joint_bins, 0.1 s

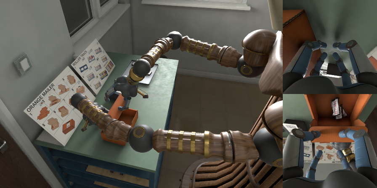R joints 29 90 -83 111 60 -93 38, 748 -37 1044, 53 -4 -85, 65 66 38, 90, tips 0 -55 179, 54 0 179, 0 55 179, -55 0 179. L joints 7 78 -81 38 99 -84 -113, 859 -15 851, -16 -36 -92, 75 56 -35, 34, tips 0 27 179, 28 0 179, 0 -27 179, -28 0 179. Torso joints 260. Base. Camera 410 681 1783, 20 -72 -67, -97 -25 -2

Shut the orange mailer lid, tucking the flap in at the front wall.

126 127 131 120 139 126 122 119 128 128 128 128 128 128 128 128 128 128 128 128 128 128 128 128 128 128 128 45 128 128 128 128 128 128 128 128 128 128 128 128 128 128 128 128
